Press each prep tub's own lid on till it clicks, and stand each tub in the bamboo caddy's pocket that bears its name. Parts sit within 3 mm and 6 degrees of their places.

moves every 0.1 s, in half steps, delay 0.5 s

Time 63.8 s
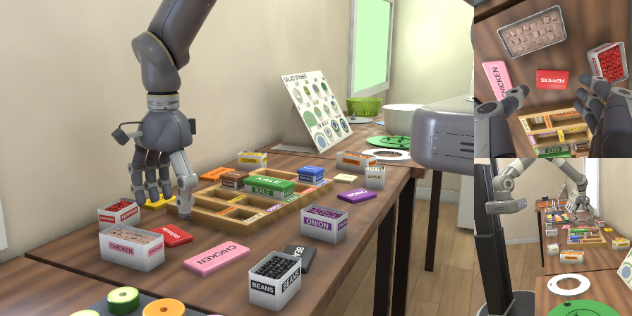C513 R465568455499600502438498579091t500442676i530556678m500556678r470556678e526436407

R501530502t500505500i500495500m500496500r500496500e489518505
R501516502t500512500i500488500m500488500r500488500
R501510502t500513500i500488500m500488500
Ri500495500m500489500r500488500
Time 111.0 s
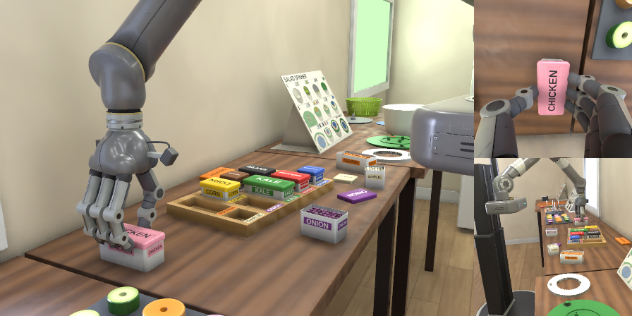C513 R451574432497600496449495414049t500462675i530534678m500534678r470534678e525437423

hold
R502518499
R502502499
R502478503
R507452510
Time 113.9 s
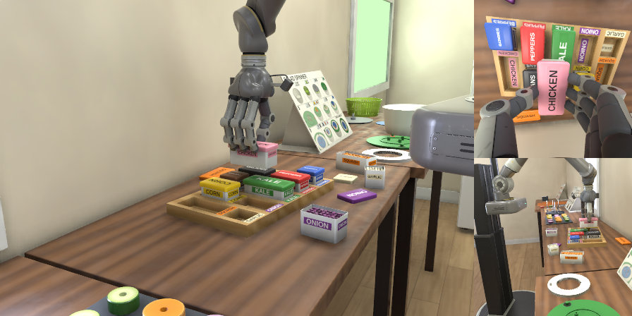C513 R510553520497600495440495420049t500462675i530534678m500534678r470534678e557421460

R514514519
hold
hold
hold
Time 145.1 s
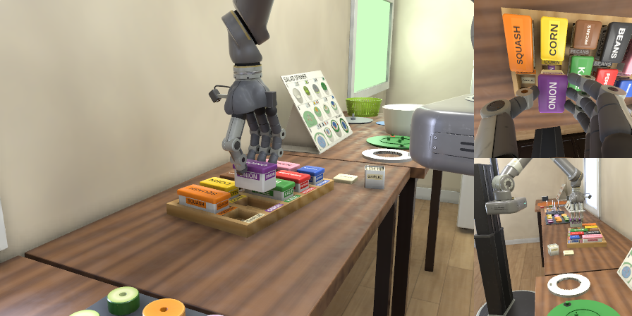C513 R507558487503600505562494578049t500463675i530535678m500535678r470535678e531430410

R500516500t500511498i500494499m500494499r500494499
Rt500499500i500501500m500501500r500501500
Rt500498500i500502500m500502500r500502500
R500500500t500498500i500503500m500503500r500503500
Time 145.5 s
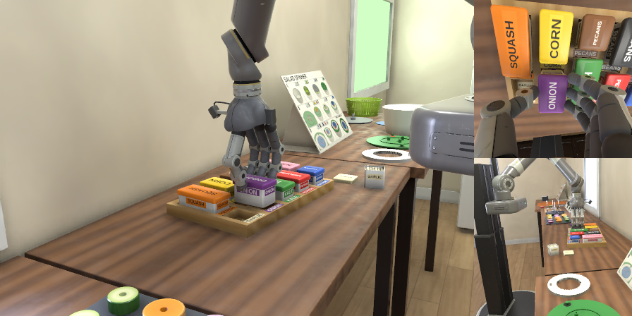C513 R507567487504600504562494579049t500463675i530535678m500535678r470535678e527434413

R501500502
hold
Ri500502500m500502500r500502500
Rt500500499m500503500r500503500
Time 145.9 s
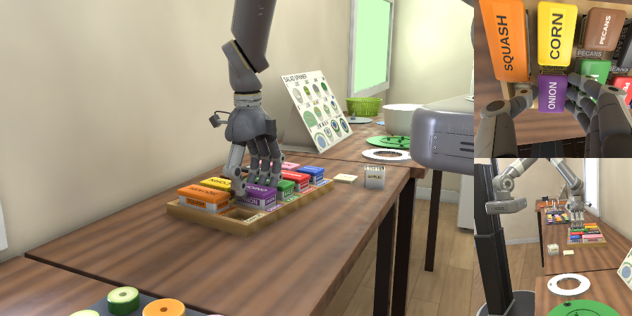C513 R507571487504600505562494578051t500461675i530535678m500535678r470535678e526436414

hold
Ri500503500
Rr500503500
R501496502m500503500
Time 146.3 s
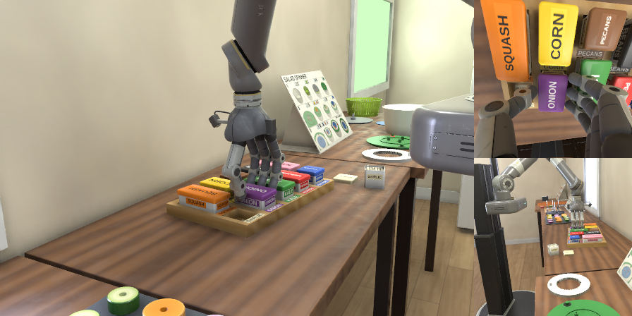C513 R507571487504600505562494579055t500459675i530537678m500537678r470537678e526436414

R500492500t500501501m500503501r500503501
R500480500i500502501r500503501
R504468502t500499500i500502500m500503500r500503500
R526470518498498501500t500498500m500501500r500501500
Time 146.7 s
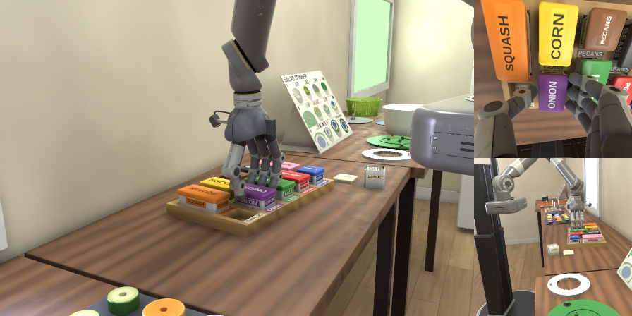C513 R507571487504600505562494579055t500459675i530538677m500537678r470537678e526436414

R550478541i500501500
R567488560498498501500t500498501e513486548
R575496564e511492556
R576500563499498498500
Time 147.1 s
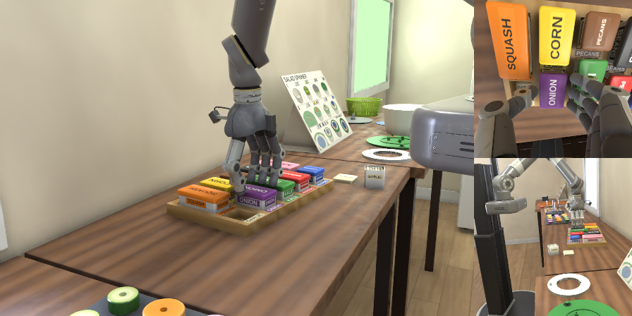C513 R507568487503600505562494579058t500459675i530540678m500540678r470541678e527434413

R576500563499496498500
R576500566500496500500
R576500566
R576498563498498501500
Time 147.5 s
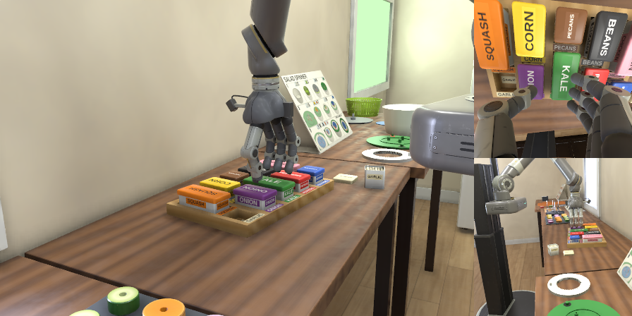C513 R521564499502600504560496580061t500457676i530541678m500541678r470541678e531429423

R576498563498496501500
R579500566
R577500565500498500500e522512563
R575500564500498500500
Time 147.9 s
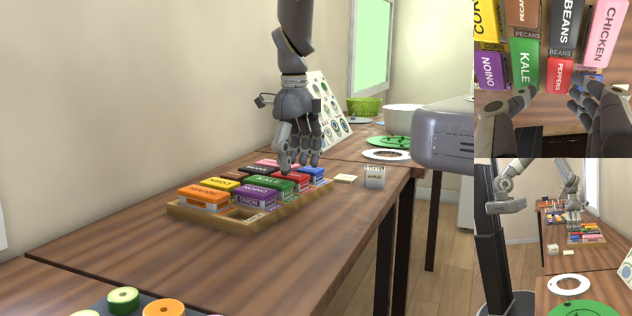C513 R538564513502600503558496581062t500456676i530541678m500541678r470541678e535428438

R575502564500498500500
R575506562500496500500
R571512560
R553518545
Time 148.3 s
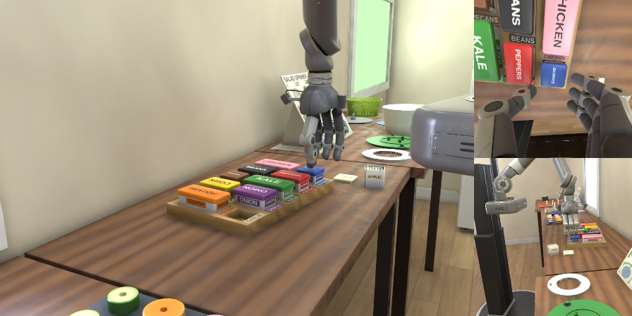C513 R553564526502600502557497582062t500456676i530541678m500541678r470541678e540428450

R536522528500498500500
R515512514
R505504504
R502500499
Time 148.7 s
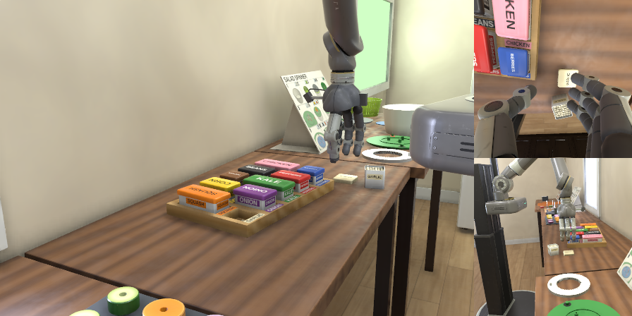C513 R571565541501600501555498584062t500456676i530541678m500541678r470541678e548433468

hold
hold
hold
R498520501
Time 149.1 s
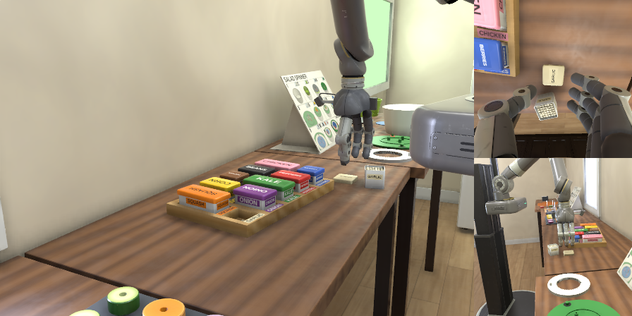C513 R576568545501600501554498584062t500456676i530541678m500541678r470541678e551436473

R500542503
R497556502
R498558501e491536522
R500546500e493530518
R500530500t500504500i500496500m500495500r500496500e499516513
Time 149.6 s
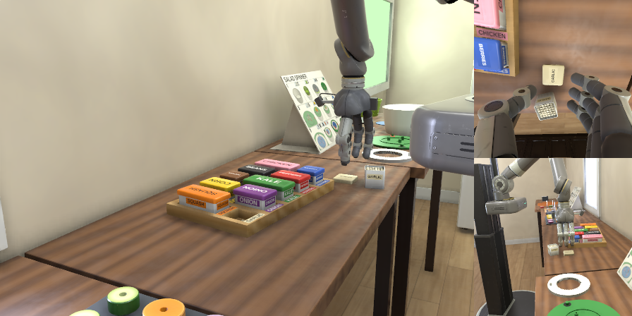C513 R576568545501600501554498584062t500456676i530541678m500541678r470541678e551436473

R500516500t500512500i500488500m500488500r500488500e500508507
Ri500488500m500488500r500488500e497506502
Rt500512500i500489500m500489500r500489500
Rt500500499i500501500m500500499
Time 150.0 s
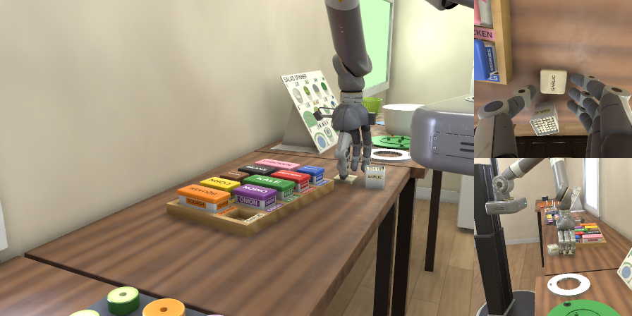C513 R576581546502600501554498584062t500456676i530541678m500541678r470541678e549444479

Rt500504499i500499500m500498499r500500499
Rt500506498i500498499m500497499r500501499
Rt500507499
R503498500
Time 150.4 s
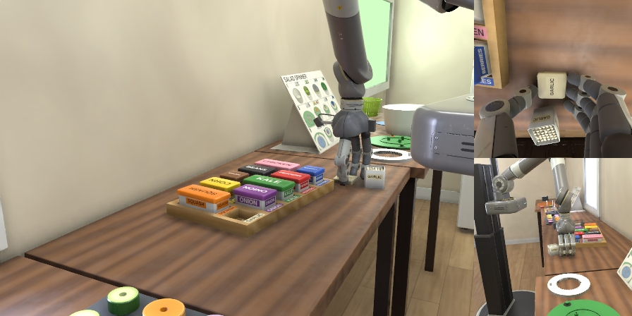C513 R575583546500600500554499584052t500459677i530533678m500534679r470531678e549444480

R503480500
R505450496502498499500
R507428490500494500500
R523426478500486500500
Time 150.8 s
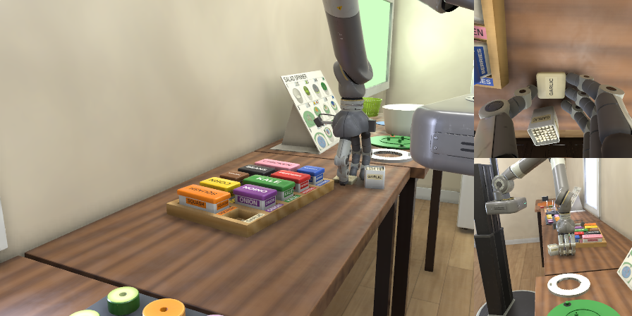C513 R576583546500600501554499584052t500458676i530532678m500534678r470529677e549445480

R542438466500480500500
R552462457498474501500
R556486454496470501500
R546504464497476500500
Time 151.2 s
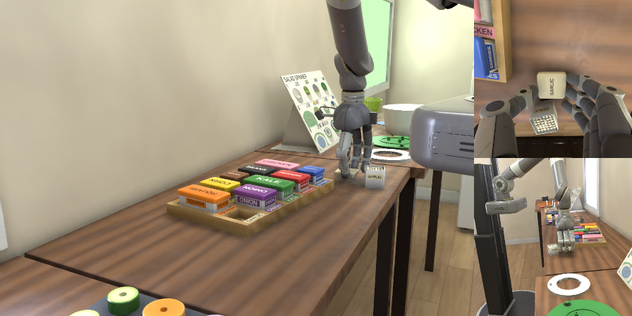C513 R577573545501600501552498585051t500460676i530533678m500534678r470529677e551438475

R531512475497484500500
R515508487497490500500
hold
R500500500
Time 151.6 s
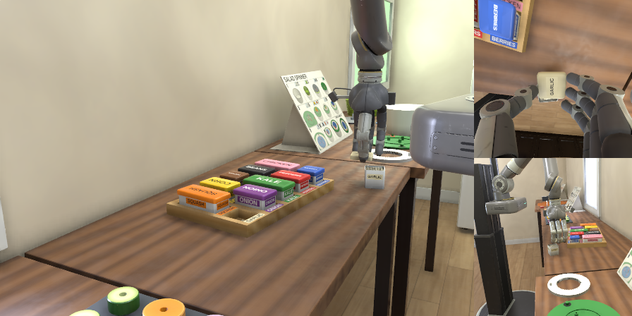C513 R587564536500600501535499594051t500460676i530533678m500534678r470529677e560426470

hold
R500502500500502500500e492506499
R501516502500508500500
R500528503500512500500
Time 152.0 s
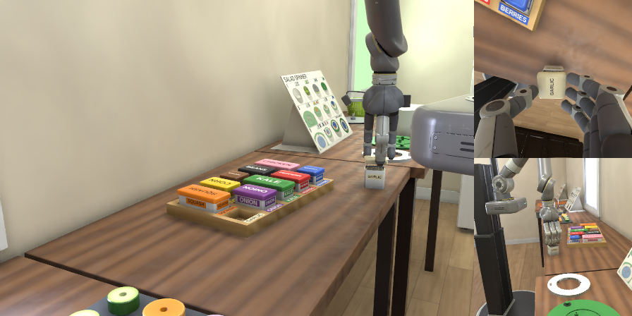C513 R592566532500600500526500596051t500460676i530533678m500534678r470529677e564424471

R500530503
R500526500502502499500
R499518498506500498500
R500512497510500497500
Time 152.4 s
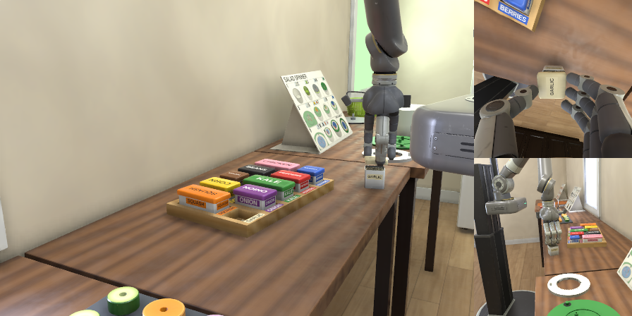C513 R592567532500600500529500596051t500460676i530533678m500534678r470529677e562426472

R500510497508500497500
hold
hold
hold
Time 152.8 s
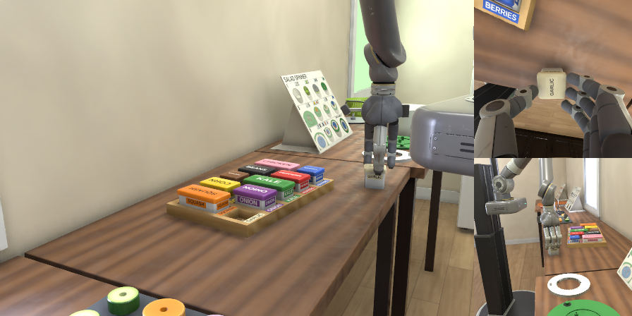C513 R592572533501600502532498595052t500460676i530533678m500535678r470529677e562429475

Rt500514497i500491498m500490498r500495499
Rt500529492i500483496m500482496r500488497
Rt500542484i500476493m500474493r500481494
Ri500475493m500473492
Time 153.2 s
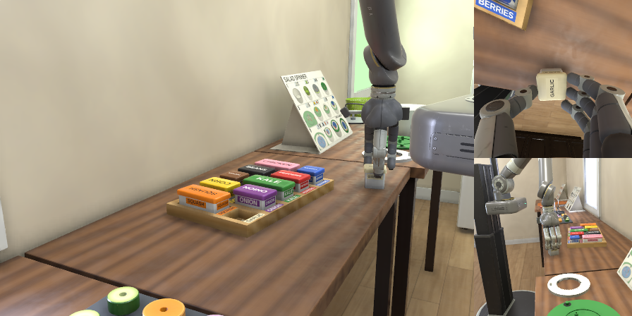C513 R592573533502600505532495594052t500460676i530533678m500535678r470529677e561428474

R500512500t500541483i500473492m500470491r500490497
R498528501
R500534503500500500500t500540483i500474492m500472492
R500530503
hold
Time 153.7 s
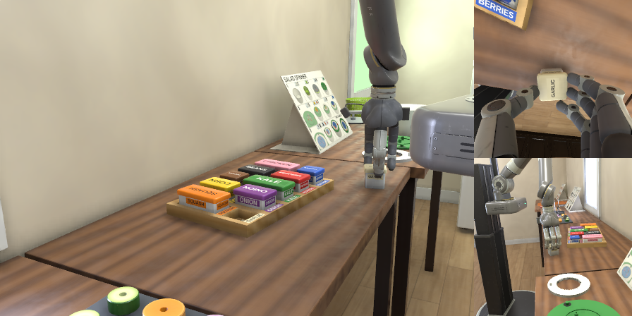C513 R592573533502600505532495594049t500463675i530533678m500536679r470515673e561428474

R500522500
hold
R500514500
R500502500
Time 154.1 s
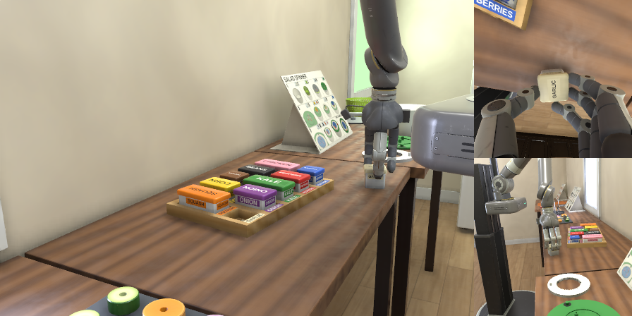C513 R592575533501600506533494594049t500466674i530534678m500538678r470508672e562428475

R500498500t500520494i500486497m500484497
R500498500t500500499i500499500m500499500
Rt500498500i500501500m500501500r500502500
Rt500497500i500502500m500502500r500503500
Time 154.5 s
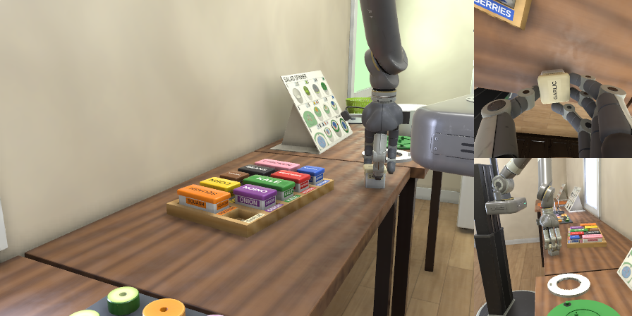C513 R592575533501600506533494594049t500467674i530535678m500539678r470508671e562429475

Rt500497500i500503499m500503499r500505500
Rt500494501i500505500m500505500r500513503
Rt500492502i500504500m500503500r500524505
Rt500495502i500501500m500499500r500524505
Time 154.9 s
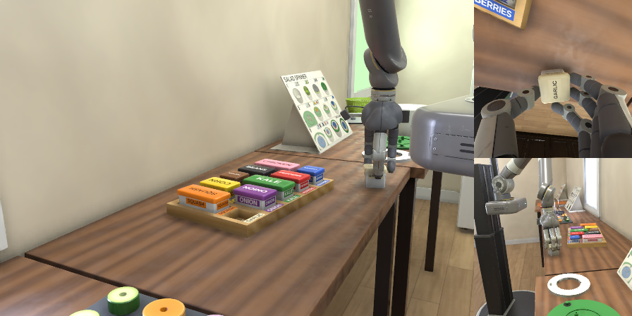C513 R592575533502600505533494594053t500464674i530537678m500541679r470508672e562429475

Rt500498501m500496499r500518503
Rr500509502
R500496500500496500500r500505501
R499490498500488500500
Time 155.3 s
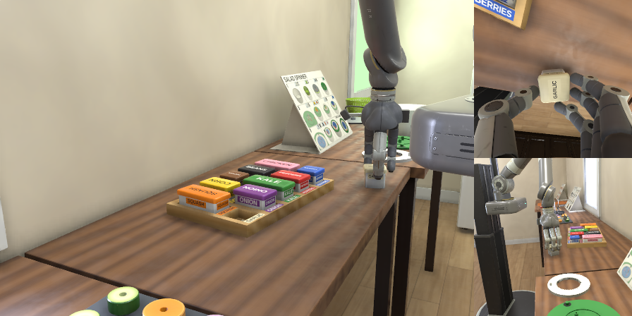C513 R592575533502600505532494594062t500459674i530541678m500545679r470521674e562429475

R499490498500488500500t500508500i500492500m500492500r500492500
Rt500512500i500488500m500488500r500488500
R500500500t500511500i500488500m500488500r500488500
Rt500498500i500501500m500501500r500495500
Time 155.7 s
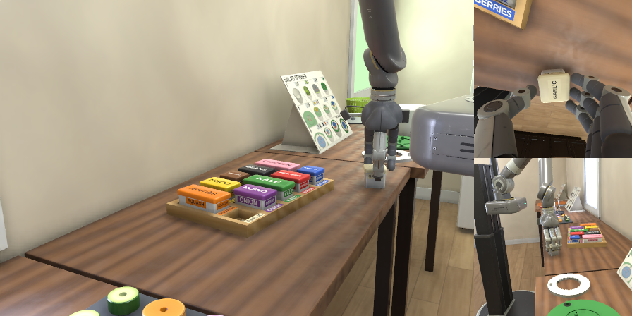C513 R592575533502600505531494595061t500457675i530541678m500542678r470539678e562428474

Rt500508499i500496499m500496499
Rt500524492i500487496m500487496r500491497
Rt500539485i500478494m500478494r500483494
Rt500542482i500475493m500474493r500482494
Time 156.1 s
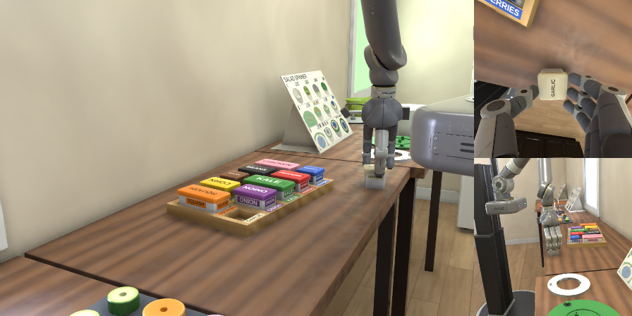C513 R591573533502600505526494596051t500462676i530535679m500536679r470530678e563427474

Ri500473492m500472492r500488496
Rm500470492
Rt500538484i500471492
Rm500469491
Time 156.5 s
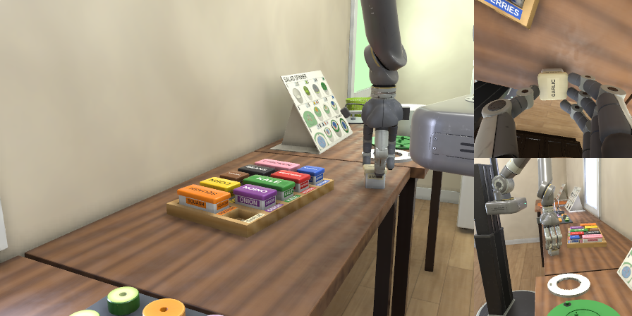C513 R591573533502600505526495596050t500465675i530535678m500538678r470520675e563427474

hold
R499490498
R499472498
R491448494
R478426484500502500500
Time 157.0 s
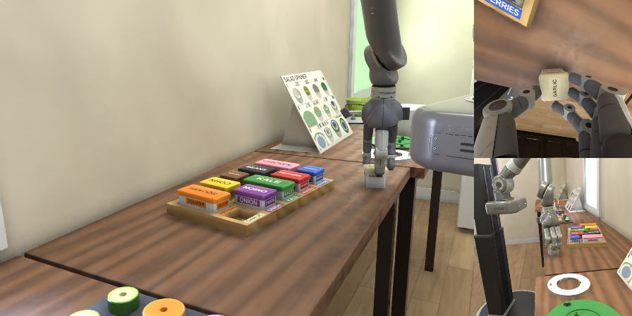C513 R591573533502600505526494596049t500467675i530536679m500539679r470509671e563427474

R460424470500506500500
R442440455500508500500e476466421
R428462446497510500500
R419480443497510500500
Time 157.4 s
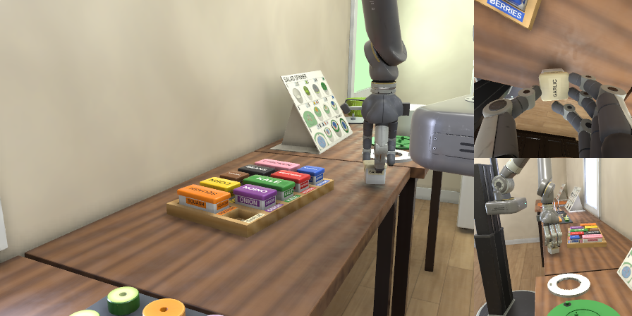C513 R591567532501600506526494596049t500467675i530536679m500539679r470509671e563423469

R416492440500510500500
R418498439500510500500
R418500439499510498500
R416500440497510500500
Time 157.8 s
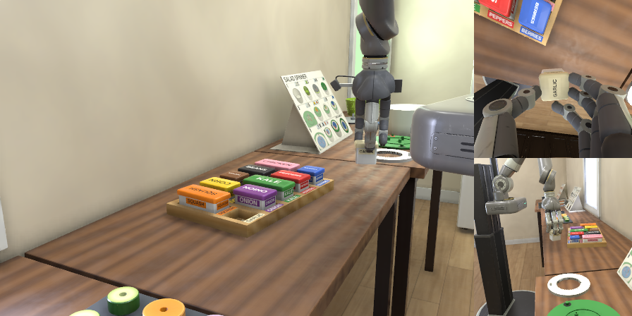C513 R579554523501600506532494595049t500467675i530536679m500539679r470509671e559415452

R416500440498510501500e471506437
R418500439500512500500e473508436
R416500440500512500500e477508438
R416500440498510501500e481510440
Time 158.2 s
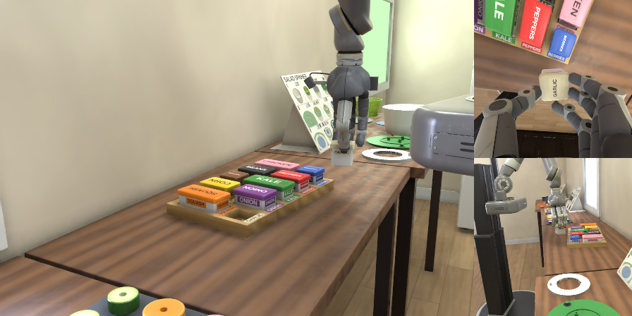C513 R563553511502600506538494592049t500467675i530536679m500539679r470509671e555413440

R419500440498510501500e481514440
R417500442501510502500
R416500440501510502500
R418500439498510501500
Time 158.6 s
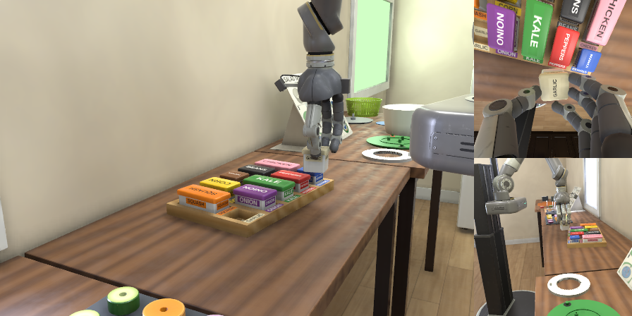C513 R541553496503600505547494588049t500467675i530536679m500539679r470509671e547415422

R419502440498510501500
R420508442498510501500
R432516451498508501500
R451522464500506500500
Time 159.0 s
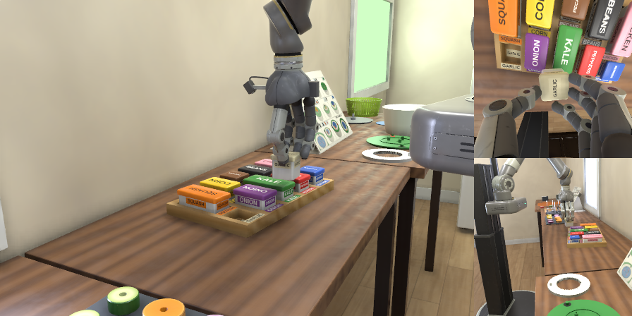C513 R525553484503600505553494584049t500467675i530536679m500539679r470509671e544417412

R473518480
R490508493
R500502500500502503500t500537485i500471491
hold
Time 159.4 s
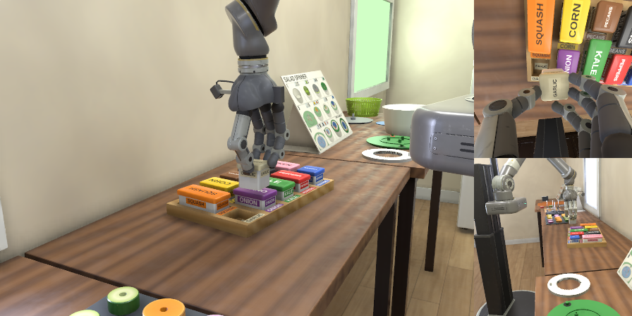C513 R506555470504600504560494580049t500467675i530536679m500539679r470509671e538424398

R500498500
R492498503
R483498510
R478500514500502500500
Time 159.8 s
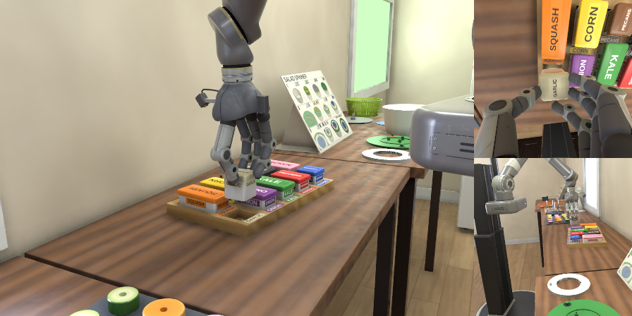C513 R502557467504600504562494578049t500467675i530536679m500539679r470509671e536427396

R476500518500504500500
R482500513500504500500
R492498506
hold
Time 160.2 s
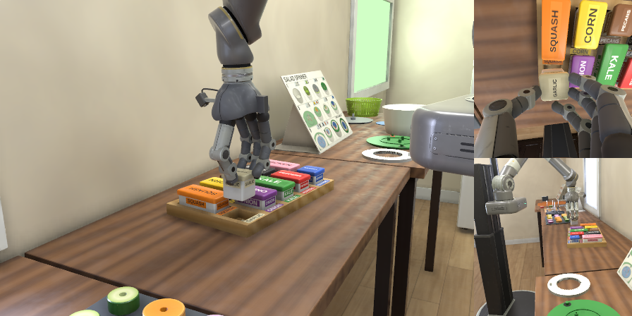C513 R501557468503600504562495578049t500467675i530536679m500539679r470509671e536427396

hold
R500500500
R500510500e492510496
R500528500500502500500
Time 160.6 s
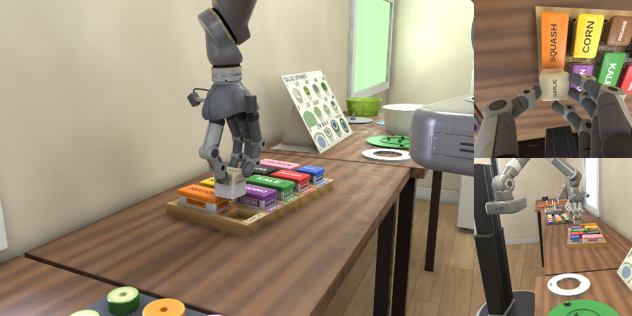C513 R496557471504600504564495576049t500467675i530536679m500539679r470509671e533430398

R499538498
R497542500
R496548501t500539483i500473493m500471493
R495546504
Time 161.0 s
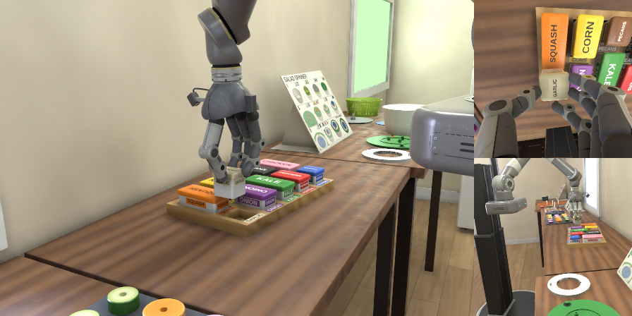C513 R496558471503600504564495577049t500467675i530536679m500539679r470509671e533430398

R494534505t500519494i500488498m500484498
Rt500499500i500501500m500498500
Rt500497500i500502500m500500499r500502500
Rt500495501i500503500m500501500r500504501
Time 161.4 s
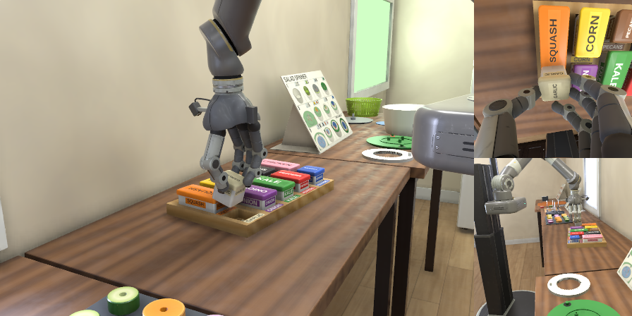C513 R497564470504600505565494576049t500468674i530534678m500541678r470509671e530433398

Rt500495500i500503500m500504500r500505501
R500500500t500494501i500505500m500505500r500514503
R499500498t500495501i500502500m500501500r500528505
Rt500496501i500499500m500497499r500533505
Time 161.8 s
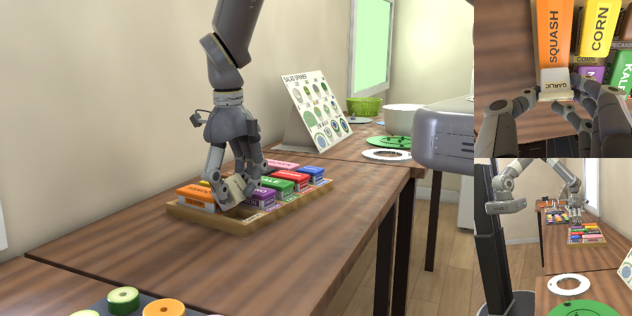C513 R496569470504600505565494575050t500467674i530537678m500541679r470508671e527437399

Rt500497501i500499500m500494500r500530504
Ri500499500r500517502
Rm500497500r500499501
Rt500499500r500492500
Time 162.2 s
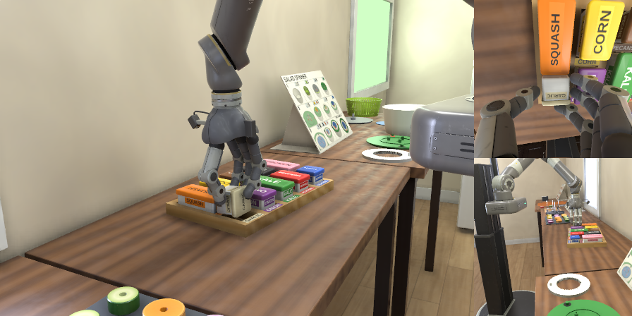C513 R496569470503600504565495576060t500462675i530541678m500545679r470522674e527437399

Rr500491500
hold
hold
hold
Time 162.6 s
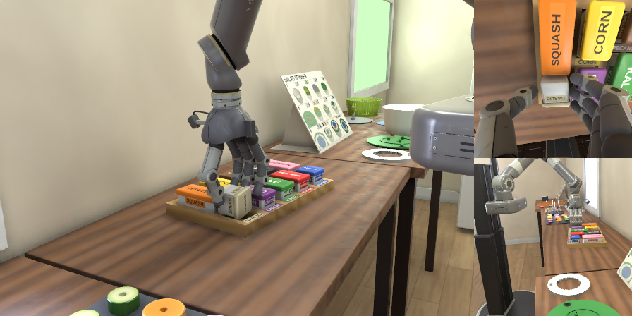C513 R496569470503600504565495576057t500459676i530540678m500540678r470548678e527436399

R500496500
R500492500
R499480498
R502464499t500496500i500504500m500504500r500504500
R508442497t500487500i500512500m500513500r500512500
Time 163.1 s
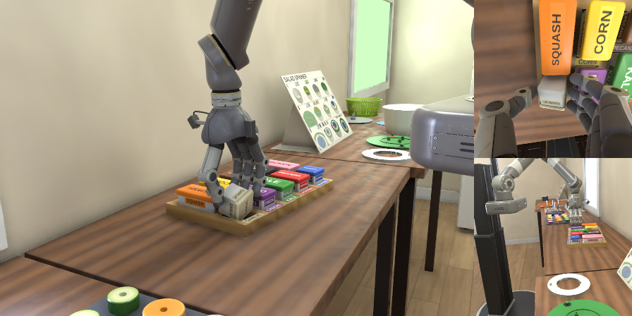C513 R496569470503600504565495576057t500459676i530540678m500539678r470540678e527436399

R517424493t500485500i500514500m500515500r500514500
R531418485498500501500r500511500
R545420477497500502500
R559430472494500502500e576440482
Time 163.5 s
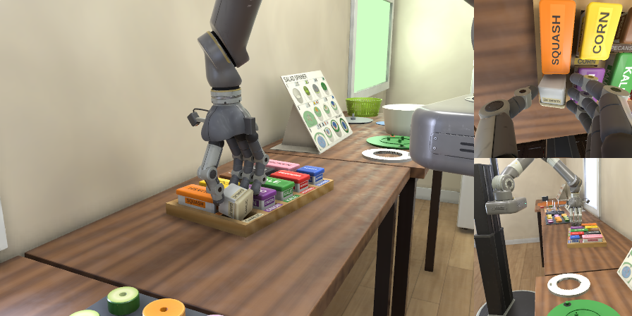C513 R496567470503600504565495576057t500459676i530540678m500539678r470540678e528435399

R565444467e577446483
R556462471496500501500e567456490
R542478479e549470496
R523490491e526486498
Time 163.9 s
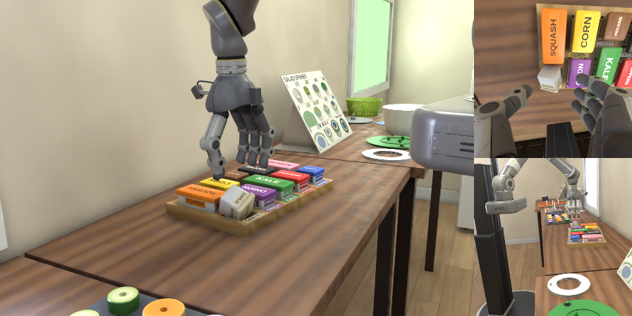C513 R501549468502600504565496576085t500445676i530553678m500553678r470553678e543421395

Re504498499
hold
R499502498
R502500499i500501500r500501500
